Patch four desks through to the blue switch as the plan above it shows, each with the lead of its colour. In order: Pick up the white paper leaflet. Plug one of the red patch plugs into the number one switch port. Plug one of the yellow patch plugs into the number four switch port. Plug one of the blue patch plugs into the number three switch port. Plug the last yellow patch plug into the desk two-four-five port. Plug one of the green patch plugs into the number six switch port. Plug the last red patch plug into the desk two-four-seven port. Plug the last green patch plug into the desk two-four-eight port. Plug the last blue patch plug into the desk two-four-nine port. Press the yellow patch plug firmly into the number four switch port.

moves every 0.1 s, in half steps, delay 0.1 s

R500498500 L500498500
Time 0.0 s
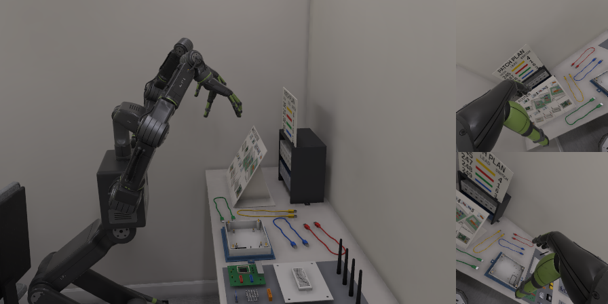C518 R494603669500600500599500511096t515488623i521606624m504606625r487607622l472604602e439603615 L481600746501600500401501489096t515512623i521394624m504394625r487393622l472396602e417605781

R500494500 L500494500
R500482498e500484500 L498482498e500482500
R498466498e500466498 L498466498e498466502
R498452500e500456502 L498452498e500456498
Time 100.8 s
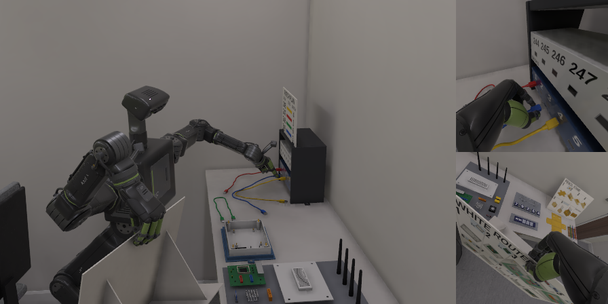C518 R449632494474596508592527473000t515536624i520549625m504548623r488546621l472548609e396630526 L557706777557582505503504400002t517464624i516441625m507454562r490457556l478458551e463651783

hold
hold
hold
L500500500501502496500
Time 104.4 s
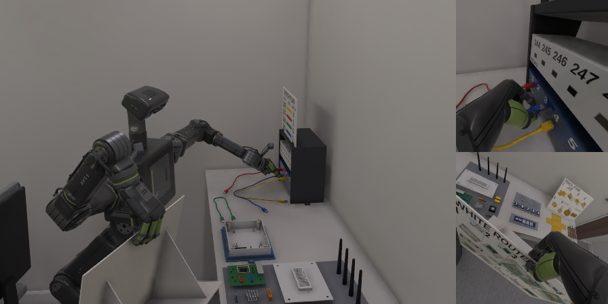C518 R449632494474596508592527473000t515536624i520549625m504548624r488546622l472548609e396630526 L560706778568573506502506400000t515463624i516440625m507454562r490457556l478458551e463651783

L506498497
L505496495
L509496495
L513496494
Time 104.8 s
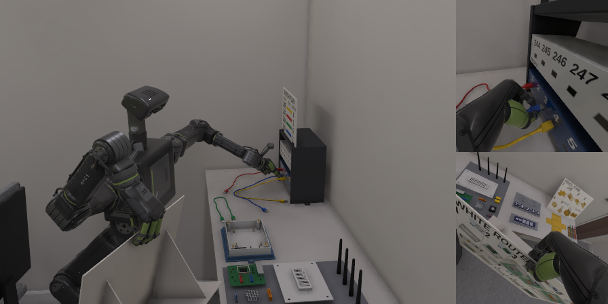C518 R449632494474596508593527473000t515536624i520549625m504548624r488546622l472548609e396630526 L560706778568573506502506400000t516463624i516441625m507454562r490457556l478458551e464651783

L516496496
L518498497
L518498497
L520498497
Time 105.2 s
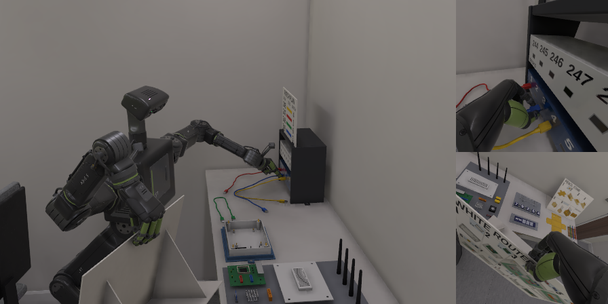C518 R449632494475596508593527473000t515536624i520549625m504548624r488546622l472548609e396630526 L561706778567574506503506400000t515463624i516441625m507454562r490457556l478458551e465651782

L522500497
L524500498t507472487i506529486
L504502499500500500500
Lt504472487
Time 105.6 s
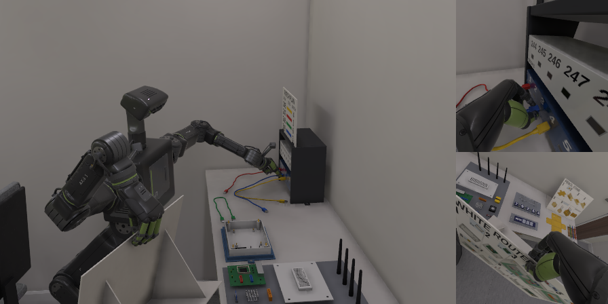C518 R448632494475596508593526473000t515536624i520549625m504548624r488546622l472548609e396630526 L562705778567574506503506400000t514463624i516440625m507454562r490457556l478458551e465652782

L500502498500502500500
hold
Rt499523491i499485493m501497498
hold
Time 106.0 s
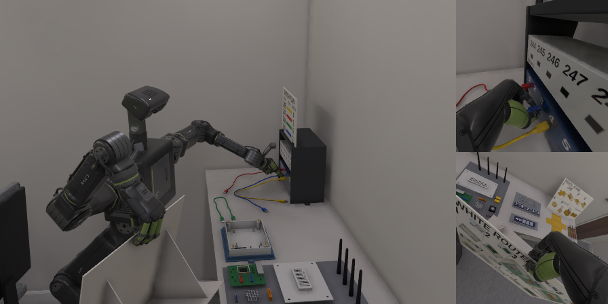C518 R449632494474596508592527473000t515536624i520549625m504548624r488546622l472548609e396630526 L562705777567574506502506400001t516463624i516441625m507454562r490457556l478458551e465651782

L504500497500502498500t502466482i507534482
Rm500496497 L507500493t503463479i508537479
L513500490t503463479i508537478
L521500489t503464480i508538478
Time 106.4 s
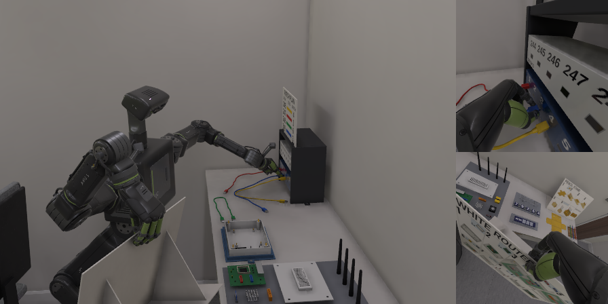C518 R449632494474596508593527473000t515536624i520549625m504549623r488546622l472548609e396630526 L562705777568573506502506400000t516462623i516440625m507454562r490457556l478458551e465652782

L529500490
Rm500497498 L533500489
L532502487t507467482
L530502487t509467481
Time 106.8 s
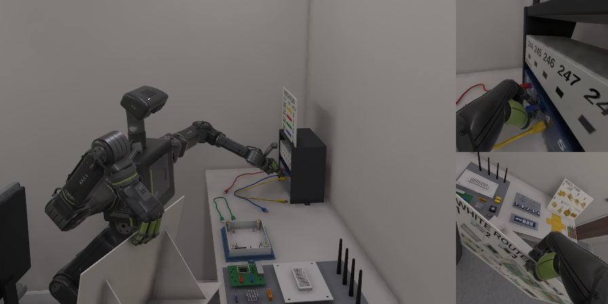C518 R448632494475596508593526473000t515536624i520549625m504549623r488546622l472548609e396630526 L563705777567574507503506400000t511459622i515437625m507454562r490457556l478458551e467653781

Rm501498499
L519502493
L512502496
Rm500496498 L506502499
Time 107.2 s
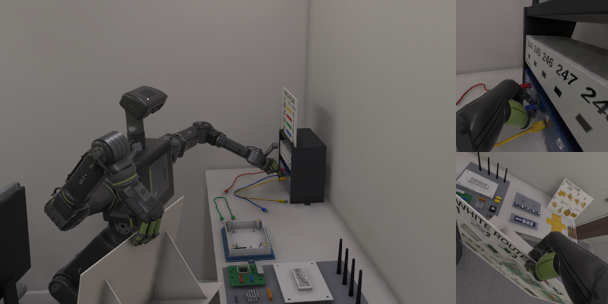C518 R448632494475596508593527473000t515537624i520550625m504549623r488546622l472548609e396630526 L563705777567574507504506400000t511458621i515436626m507454562r490457556l478458551e468653781

L502502500
hold
hold
Ri499484492m500497499
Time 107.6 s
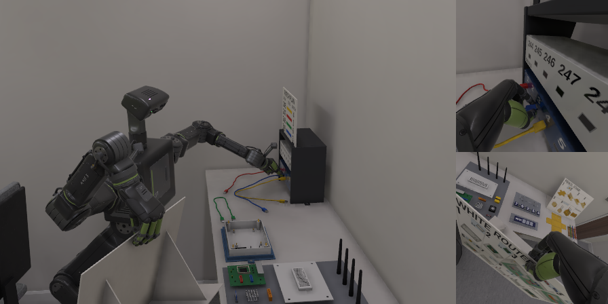C518 R449632494474596508592527473000t515537624i520550625m504549623r488546622l472548609e396630526 L563705777568573506503506400000t512458622i515436626m507454562r490457556l478458551e466652782

hold
L506500497t505478490i505529488
Rt499523490m501498499 L502500500t501495498i501507498
L500500500t500501500i500498500
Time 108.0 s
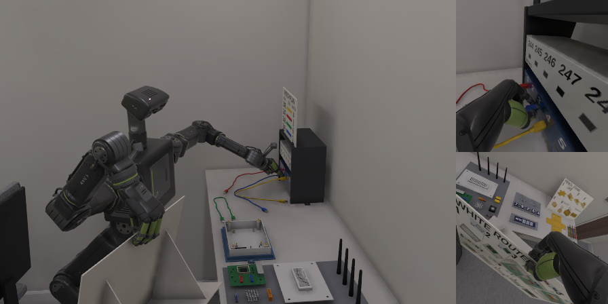C518 R449632494475596508593527473000t515536624i520549625m503549623r488546622l472548609e396630526 L563705777568573506502506400000t512458622i516436626m507454562r490457556l478458551e466652782

L500500500t499503500i499496500
L496500503t500504500i500496500
Rm500497498 L484500504i500498500
L475500506t501505501i500500499m500501502r500501501l500501501
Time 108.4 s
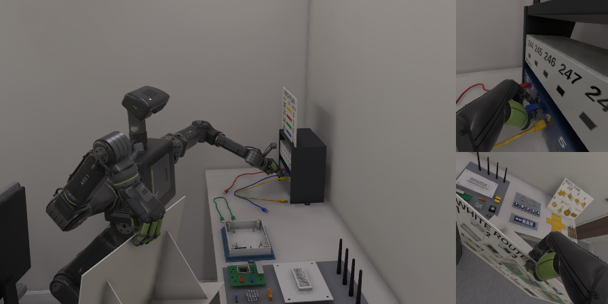C518 R449632494474596508592527473000t515537624i520549625m504549623r488546622l472548609e396630526 L562705777568573505501506400004t512462622i515432626m507454562r490457556l478458551e465651782

L471500506t502506501i500503499m500502506r500501502
L475500506t502506502i500503500m500502507r500502506l501502505
L486500502t502505501m500501507r500501504l501501504
Lt501503501m500500505r500501507l501502504
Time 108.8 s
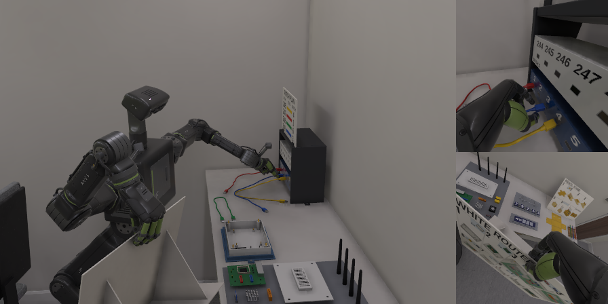C518 R449632494474596508592527473000t515537624i520549625m504549623r488546622l472548609e396630526 L557705778568573505501506400009t514469624i515433625m507457568r490459560l479460554e461650784

Lm500500504r500501505l500500504
Lr500501503
Lt500496500i500506500m500500502r500500502l500500503
L500500500r500500501
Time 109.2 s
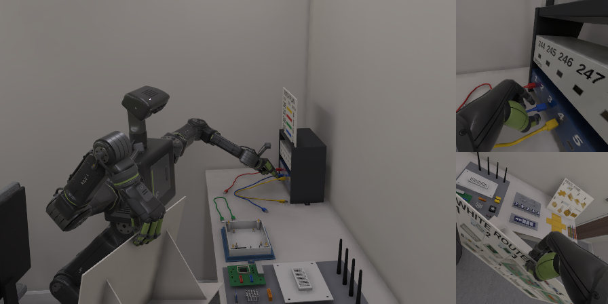C518 R449632494474596508592527473000t515537624i520549625m504549623r488546622l472548609e396630526 L557706778568573505502506400010t515471624i515434626m507457573r490460565l478461558e461650784

Lt500496500i500506500
Lt500496500i501506500
Li501506500
Lt500496500i500502499
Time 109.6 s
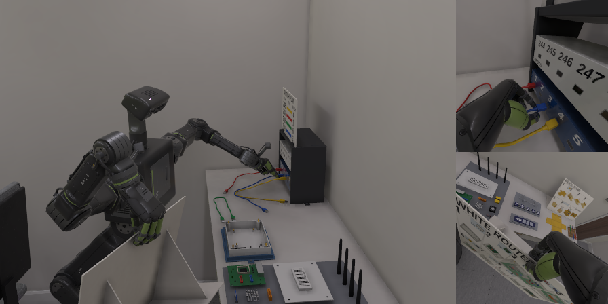C518 R449632494474596508592527473000t515537624i520549625m504549623r488546622l472548609e396630526 L557706778568573505502506400002t515466624i516441626m507457574r490460566l479461560e461650783

L500500500t500496500i500500499
Lt500499500i500501499
Lt500496498i501508498m500500499r500500499l500500499
Rm500498499r501496498 L506500501t501494497i502511497m500500497r500500497l501500497
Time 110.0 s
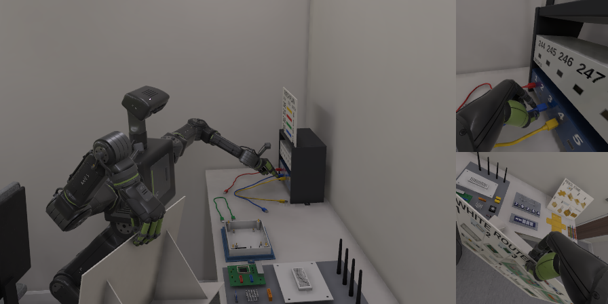C518 R449632494474596508592527473000t515537624i520549625m504549623r488546622l472548609e396630526 L557706778568573505502506400000t515463624i516442625m507457574r490460566l479461560e461650784

L510500502t501494498
L514500500t501492498i502510497m500500497r500500497l501499497
L518500501t501490497i502511496m500500497r500500497l501499497
L522500501t502489496i502512495m500500497r500500497
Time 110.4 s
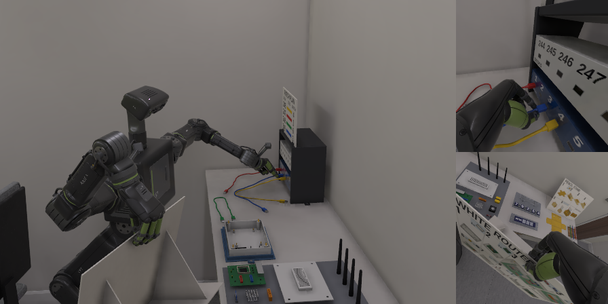C518 R449632494475596508593527473000t515537624i520549625m504549623r488546622l472548609e396630526 L557706778568573506502506400000t514464624i516446625m507457571r490460563l479461557e461650783

L526500498t502487496i502514495m500500497r500500497l500500498
L528500498t503486495i503516494m500500497r500500497l500500498
L530500498t503485495m500500497l500500498
L532502497i503516493m500500497r500499498l500499498
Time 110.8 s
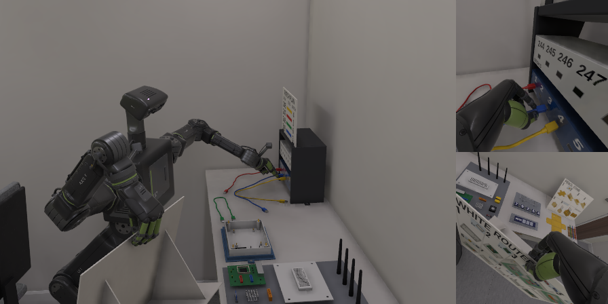C518 R448632494475596508593526473000t515537624i520549625m504549623r488546622l472548609e396630526 L557706779567574506503506400000t513463624i516446625m507457567r491460559l479460554e462651783

Lm500500497
Li503516493m500499498r499499498l500499499
hold
hold
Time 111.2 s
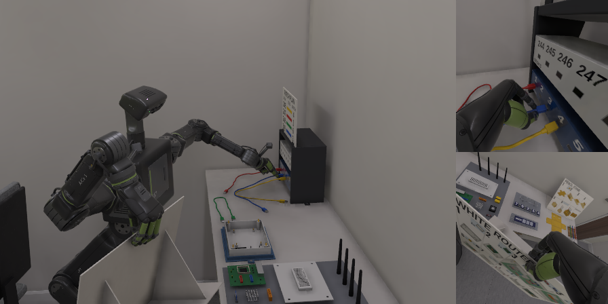C518 R448632494475596508593526473000t515537624i520549625m504549623r488546622l472548609e396629526 L557706779567574507503506400000t513463624i516446625m507456563r490459557l479459552e463651783

L531500493m500499499r500498499l500499499
hold
L531502491
L533502489
hold
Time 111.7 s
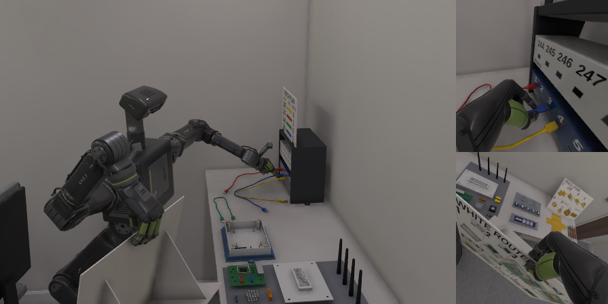C518 R448632494475596508593526473000t515537624i520549625m504549623r488546622l472548609e396629526 L557706779567574507504506400000t513463624i516446625m507455563r490457556l478458551e463651783

Rt500523490m500499500
hold
hold
L531500491
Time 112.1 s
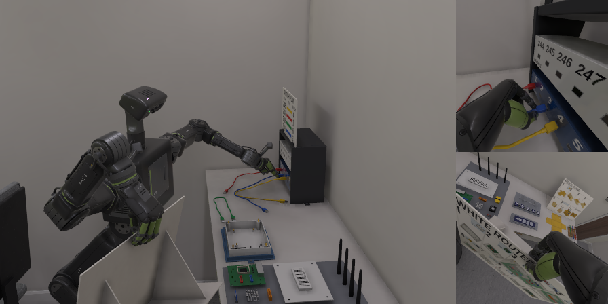C518 R448632494475596508593526473000t515537624i520550625m504549624r488546622l472548609e396629526 L557706778567574507504507400000t513463623i516446625m507455563r490457556l478458551e464651783

L531500493
hold
L531498493
hold
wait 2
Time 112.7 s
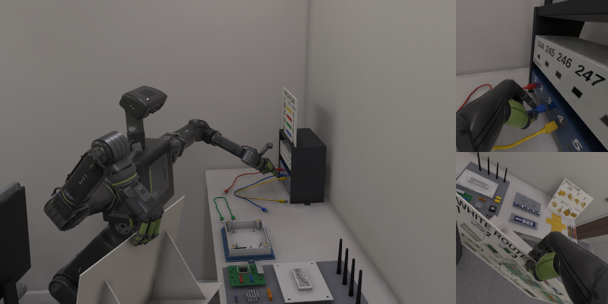C518 R448632494475596508593526473000t515537624i520550625m504549624r488546622l472548609e396629526 L558706779567574507503506400000t513463623i516446625m507455563r490457556l478458551e463651783

L532500495
hold
L532498495
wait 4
L522500497
L514500496
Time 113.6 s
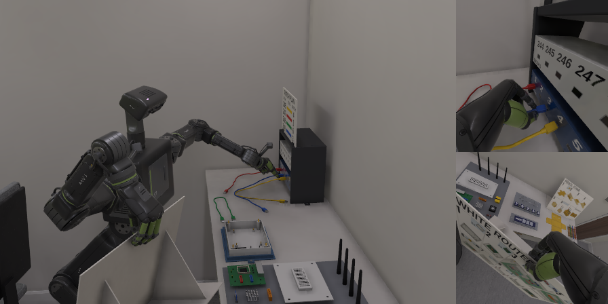C518 R448632494475596508593526473000t515537624i520550625m504549624r488546622l472548609e396629526 L558705779567574507503506400000t513463623i516446625m507455563r490457556l478458551e463651783

L503500495
L497500496
L497498496
L498498498
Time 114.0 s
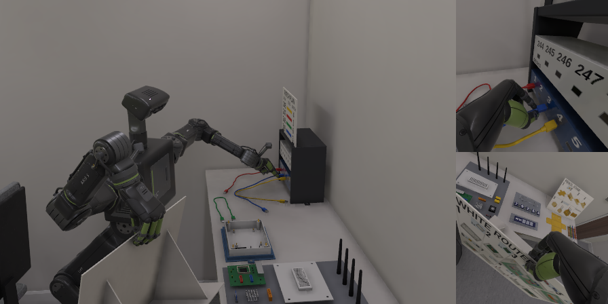C518 R449632494474596508592527473000t515537624i520550625m504549624r488546622l472548609e395630526 L557706778568573506502506400000t515463624i516446625m507455563r490457556l478458551e461650783

hold
hold
Rt499522491m501498499r500497498 L500500500t501489496i502512495m500500501
Lt501494498i501506498m500501503r500501502l500501501
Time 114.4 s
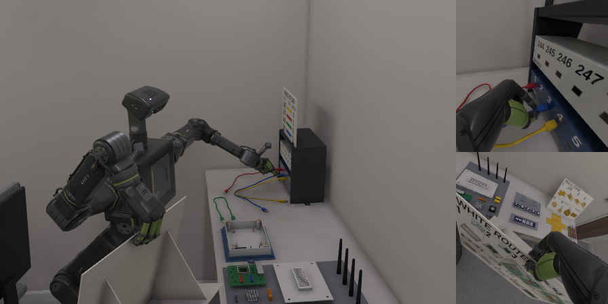C518 R449632494474596508592527473000t515537624i520550625m504549624r488546622l472548609e396630526 L557705778568573505502506400000t515463624i517447625m507455563r490457556l478458551e461650783

Lt500502500i500496500m499500504r500502507l501501503
Rm500496498r501496498 Lt500508500i499489500m499501509r500502506l501502507
Lt499508500i498488500l500502505
Lr500500502l500501502
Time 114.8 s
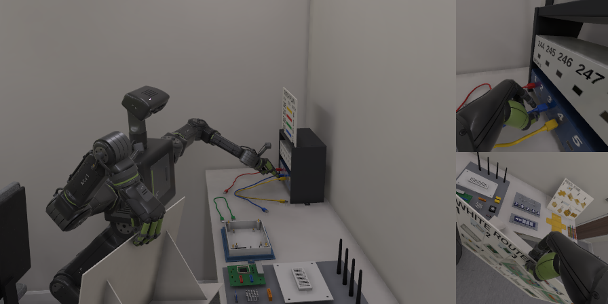C518 R449632494474596508592527473000t515537624i520549625m504549624r488546621l472548609e396630526 L557706778568573505501506400007t515469624i516438625m506456571r490459562l479460556e461650783

Ri499485493m500498499 Li499497501m500500502r500500502l500500502
L498500502m500500502r500500502
L496500501r500500502
Ri498486494r500497498 L496500499m500500501r500500502l500500501
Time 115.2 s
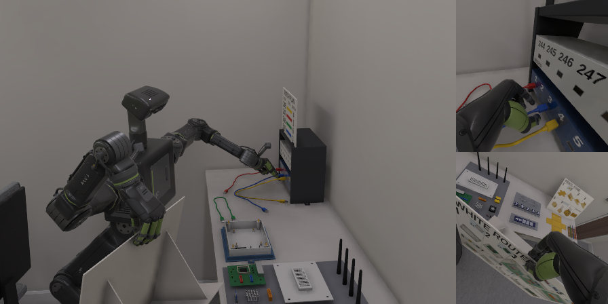C518 R449632494474596508592527473000t515536624i522549625m504549624r488546621l472548609e396630526 L557706778568573505502506400012t515472624i515434626m506456574r490459564l478461558e460650784

hold
Ll501500501
hold
hold
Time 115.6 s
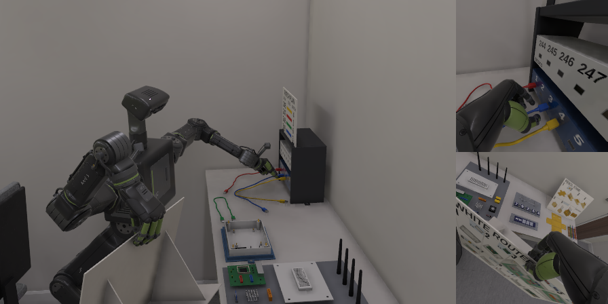C518 R449632494474596508592527473000t515537624i522550625m504549624r487547621l472548609e396630526 L556706778568573505502506400012t515472624i515434626m506456574r490459566l479461559e460650784

L500498500t500497501i501507500
L502498500
Lt500496500i501508499
Lt500494500i501507500
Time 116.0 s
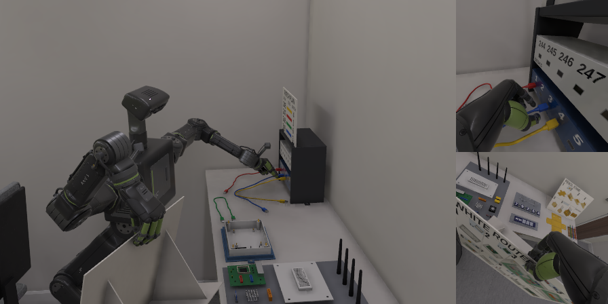C518 R449632494474596508592527473000t515537624i522550625m504549624r487547621l472548609e396630526 L557706778568573505502506400005t515469625i516441626m506456574r490459566l479461559e461650784

Li500506500
L500498500t500495500i500506500
Lt500495500i500502499
L502500500t500498500i500503499
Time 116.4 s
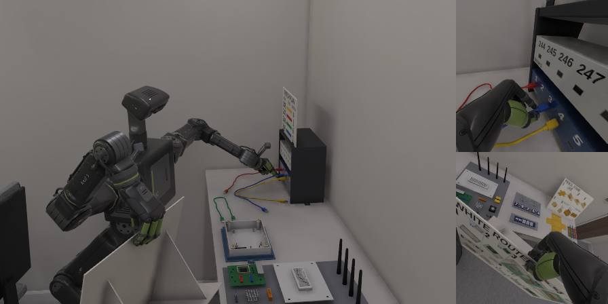C518 R449632494474596508592527473000t515537624i522550625m504549624r487547621l472548609e396630526 L556705778568573506502506400000t515464625i516446626m506456574r490459566l479461559e461650784

L506500501t501492498i502511497m500500499r500500499l500500499
L512500500t502485495i503517494m500500497r500500497l500500497
L516500500t503480492i504521491
L520502501t503480493m500500497r500500497l501500497
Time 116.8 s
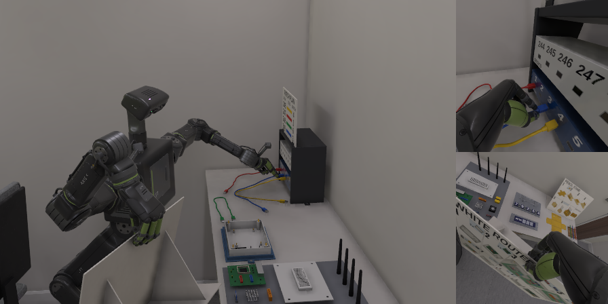C518 R449632494475596508593527473000t515537624i522550625m504549624r487547621l472548609e396630526 L557705778568573506502506400000t514464625i517448626m506456572r490459564l479460557e461650783

L524502500t503483494i503518493m500500497r500500497
L526504500t504489497i502511496m500500497l500500498
L528504500m500500497r500500497l500500498
L532506499
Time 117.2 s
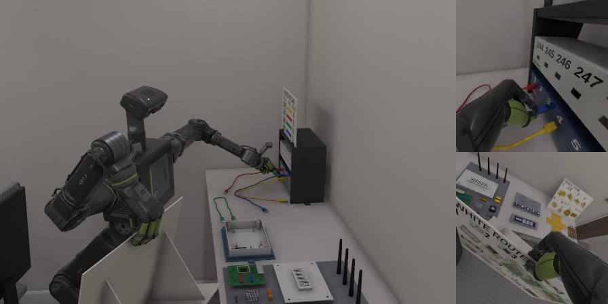C518 R448632494475596508593526473000t515537624i522550625m504549624r487547621l472548609e396630526 L558705779567574506503506400000t513461624i517451625m506456569r490460561l479460555e462650783

L532506497t503491498i502508497r500499500l500499500
hold
Ri498485492
hold
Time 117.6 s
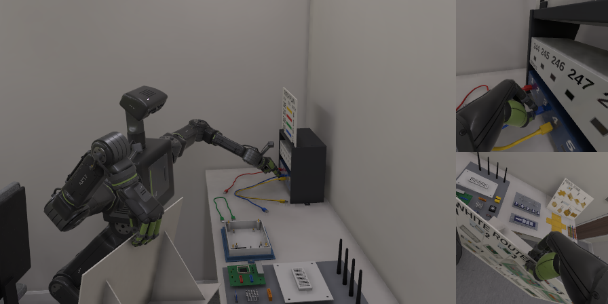C518 R448632493475596508593527473000t515537624i521549625m504549624r487547621l472548609e396630526 L560704778568573506502506400000t507460623i518451625m506456567r490459560l479460554e464651783

hold
Rt499522490i500482491m501497498 L510508500t508494499i500507498m500500502r499500501l500500501
L502504500t508503500i499496500m500500504r500500502l500500502
L500504500t508512501i498485501m500500506r500499503l500500503
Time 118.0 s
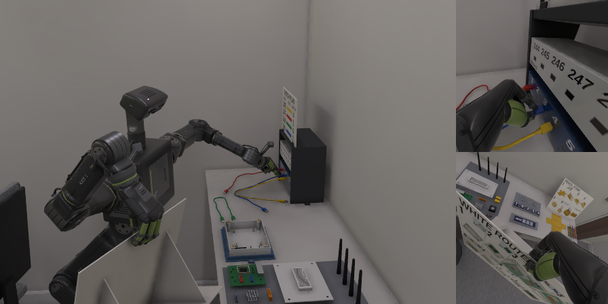C518 R449632494475596508592527473000t515537624i520550625m504549623r487546621l472548609e396630526 L560704778568573505502506400000t507460623i518450625m506456568r490459561l478459555e463651783

Ri499483492m500496498r501497499 Lt507515501i497482500m500500505r500499503l500500502
Lt507516502i497480500r500500502l500500502
Ri499485493 Li498485499
L496494501t500503500i499496500r500501501
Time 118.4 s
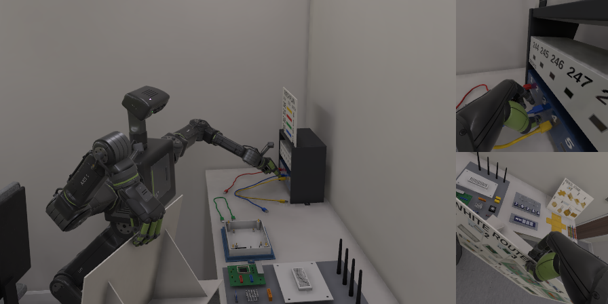C518 R449632494474596508592527473000t515536624i521549625m504549623r488547621l472548609e395630526 L560705778568573505501506400017t515475624i515431625m506456574r490458564l478460558e463650783

L490486500t499500500i500501501l500501501
Ri500483492m500497499 L482476501i500504501r500501501
L478470499t500499500r500501501
L476470489500502500500l501501501
